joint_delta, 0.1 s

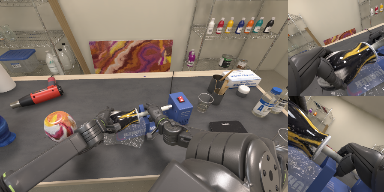R joints -42 45 11 127 -36 -42 90, 402 -417 75, 59 -19 -79, 69 -39 61, 37, tips 13 14 105, 14 64 104, 3 64 105, -10 65 102, -23 66 92. L joints 69 -5 -96 79 -154 41 -98, 468 -270 102, 0 -44 -90, -82 52 -25, 81, tips 8 9 103, 16 -94 101, 2 -95 101, -12 -95 99, -24 -89 85. Torso joints 690. Camera 108 -65 607, 49 -56 -67, -75 -66 0

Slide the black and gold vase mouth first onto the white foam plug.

R512500487502496496494499t500500500i504501500m500500500r500500500l500500500 L483485516488499503475496t505450496i501532504m502514502r502509503l500500500
